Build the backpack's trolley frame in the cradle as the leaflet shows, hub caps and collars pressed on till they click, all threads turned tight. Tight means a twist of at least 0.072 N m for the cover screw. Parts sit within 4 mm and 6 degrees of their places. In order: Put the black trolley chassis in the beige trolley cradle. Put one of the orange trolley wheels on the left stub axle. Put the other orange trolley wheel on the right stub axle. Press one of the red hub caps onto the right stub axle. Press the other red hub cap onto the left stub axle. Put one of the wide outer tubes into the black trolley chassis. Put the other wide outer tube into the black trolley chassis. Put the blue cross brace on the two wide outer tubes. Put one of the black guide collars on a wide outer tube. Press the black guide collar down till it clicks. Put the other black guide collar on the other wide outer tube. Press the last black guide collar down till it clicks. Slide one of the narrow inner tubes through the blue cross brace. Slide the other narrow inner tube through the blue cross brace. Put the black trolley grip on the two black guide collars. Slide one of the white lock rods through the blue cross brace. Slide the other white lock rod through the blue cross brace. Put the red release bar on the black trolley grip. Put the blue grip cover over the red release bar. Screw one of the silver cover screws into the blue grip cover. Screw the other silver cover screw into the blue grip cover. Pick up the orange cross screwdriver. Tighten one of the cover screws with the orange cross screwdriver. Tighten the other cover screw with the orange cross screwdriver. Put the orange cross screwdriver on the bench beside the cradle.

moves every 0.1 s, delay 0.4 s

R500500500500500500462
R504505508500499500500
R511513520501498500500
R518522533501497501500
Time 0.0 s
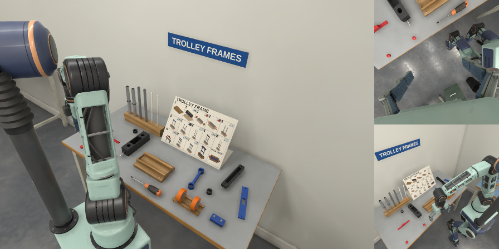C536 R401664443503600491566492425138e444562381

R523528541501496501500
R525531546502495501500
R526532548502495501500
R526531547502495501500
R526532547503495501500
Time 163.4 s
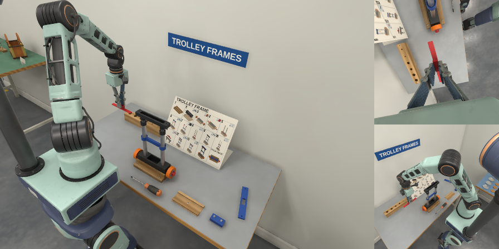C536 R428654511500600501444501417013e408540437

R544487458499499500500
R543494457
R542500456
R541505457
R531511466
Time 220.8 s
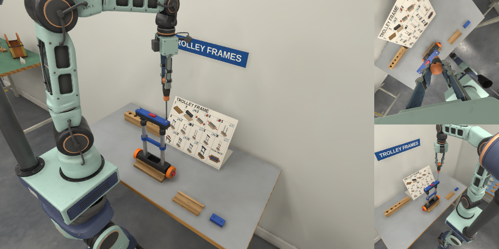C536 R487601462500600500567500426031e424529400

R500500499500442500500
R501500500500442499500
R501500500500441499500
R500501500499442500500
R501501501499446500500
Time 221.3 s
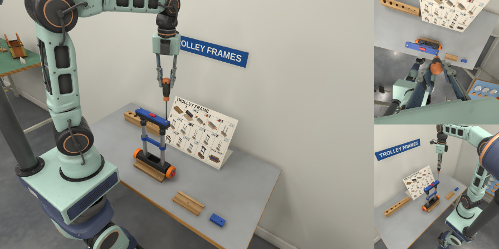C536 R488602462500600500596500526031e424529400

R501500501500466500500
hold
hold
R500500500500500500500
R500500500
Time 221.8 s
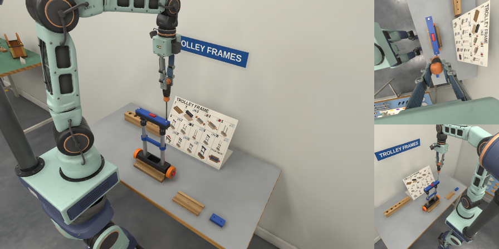C536 R488602462500600500545500589031e425529401

R500500500500499500500
R499501500500495500500
R499502500500492500500
R499504500
R500505500500498500500
hold
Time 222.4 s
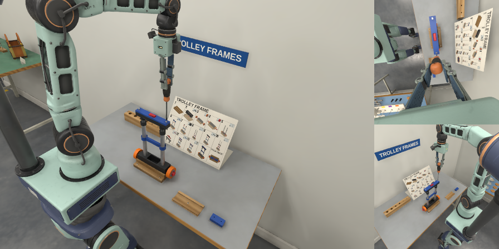C536 R488602462500600500542500591031e425529400

R500501500
hold
hold
R500500500500525500500
R500500499500549500500
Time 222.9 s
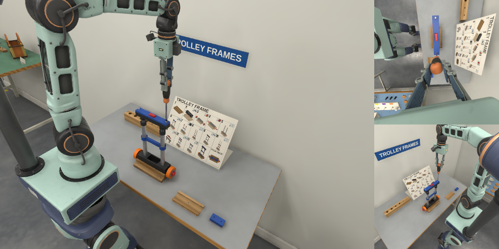C536 R488604462500600500536500593031e425529400

R499500499500557500500
R499500500500557500500
R499500500500557500500
R499500500501558500500
R499500501501558500500
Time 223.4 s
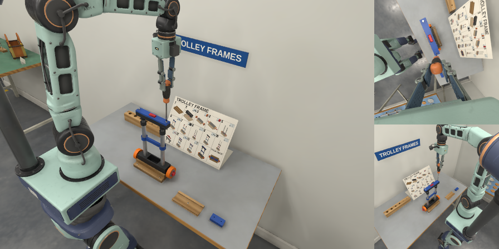C536 R487604462500600500587500549031e424529400

R499500501500557501500
R499500501500557501500
R500500501500557500500
R500500501500558500500
R500500501500558500500
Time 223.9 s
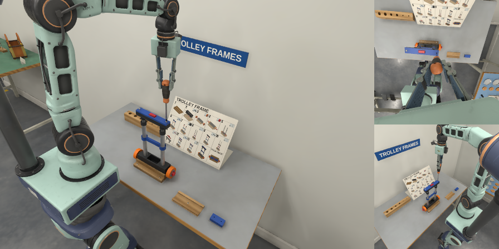C536 R487604462500600500584500446031e424529400

R500500501501558500500
R500500501501557500500
R501500501500558501500
R501501501500558501500
R501501500500558500500
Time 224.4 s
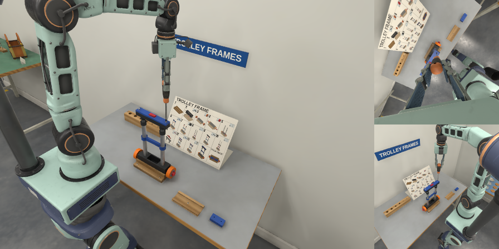C536 R487604462500600500491500400031e424529400

R501500500500557500500
R501501500500557500500
R501501500500559500500
R500500499500558500500
R501501499500554500500
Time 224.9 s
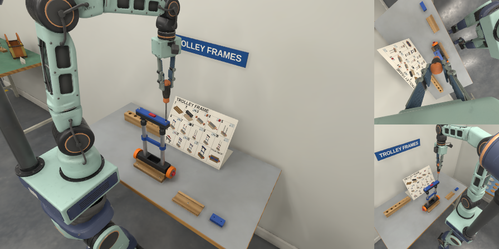C536 R487604463500600500412500452031e425529401

R501501500500534500500
hold
R500500500500502500500
hold
hold
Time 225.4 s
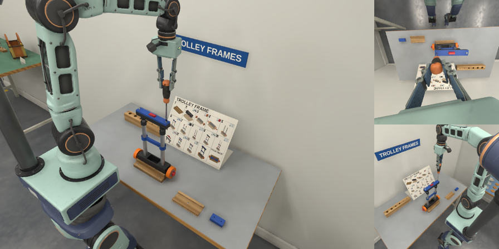C536 R488604462500600500410500544031e425529401

R500495500500495500500
R500491500500489500500
R500492501500480500500
R500497501500471500500
R499499500500459500500
R499500500500448500500
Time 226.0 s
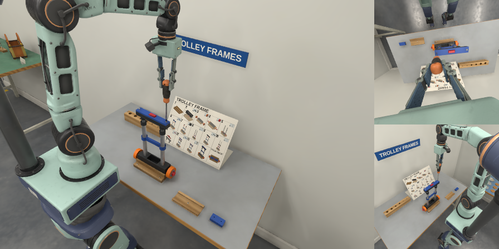C536 R488603462500600500409500541031e425529401

R499500500500443500500
R499500500500441500500
R499500500500442500500
R499500500500442500500
R499500500500441500500
